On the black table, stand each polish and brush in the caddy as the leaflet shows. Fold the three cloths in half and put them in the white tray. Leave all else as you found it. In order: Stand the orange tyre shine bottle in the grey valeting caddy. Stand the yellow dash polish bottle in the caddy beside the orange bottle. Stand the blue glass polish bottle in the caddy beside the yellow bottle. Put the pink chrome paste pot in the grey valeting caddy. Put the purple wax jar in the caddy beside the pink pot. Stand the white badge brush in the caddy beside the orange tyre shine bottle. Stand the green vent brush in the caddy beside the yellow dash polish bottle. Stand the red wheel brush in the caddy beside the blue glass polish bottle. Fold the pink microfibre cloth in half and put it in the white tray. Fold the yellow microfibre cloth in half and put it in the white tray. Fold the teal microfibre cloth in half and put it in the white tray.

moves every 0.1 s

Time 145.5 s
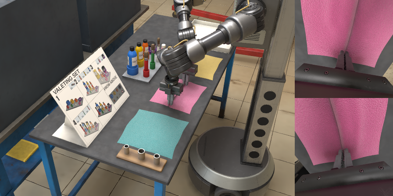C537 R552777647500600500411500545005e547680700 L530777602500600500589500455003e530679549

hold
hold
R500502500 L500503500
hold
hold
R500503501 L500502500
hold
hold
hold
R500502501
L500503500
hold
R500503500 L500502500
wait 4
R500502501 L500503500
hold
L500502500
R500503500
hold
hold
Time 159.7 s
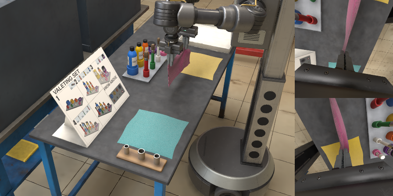C537 R551733673500600500411500545003e543637726 L529733628500600500589500455003e518640574

R499496535 L499496535e495495535
R499496532 L500496533e497493534
R499497529 L500497528500500501500e499490531
R499498522 L500498521e500489523
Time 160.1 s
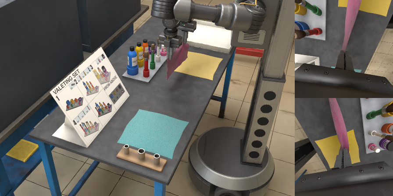C537 R551732685500600500411500545003e545635739 L528732641500600500589500455003e517638588

R500498514 L499498514e501491516
R500499506 L500499507e501493509
L500500502
hold
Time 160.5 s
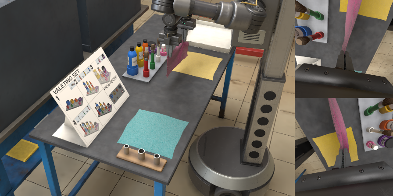C537 R551731689500600500411500545003e546635743 L528731645500600500589500455003e517635592

hold
hold
hold
B500500498
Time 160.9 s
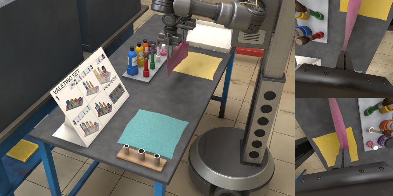C537 R551731689500600500411500545003e546635743 L528731645500600500589500455003e517635592

B500500493
B500500484
B500500475
R501500502 B500500466
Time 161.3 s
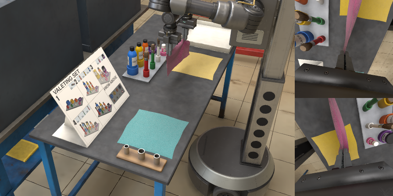C537 R553731694500600501413500550003e550635747 L528731651500600500587500450003e515635597

B500500459
B500500451
L500499501 B500500444
R501500501 B500500437
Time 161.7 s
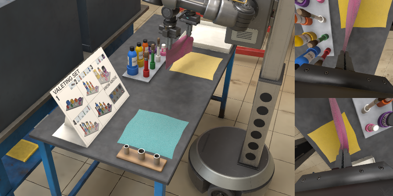C537 R560731707500600500422500562003e564635759 L529731668500600500578500437003e508635616

B500500433
L501500501 B500500428
B500500423
R500499500500501500500 B500500420
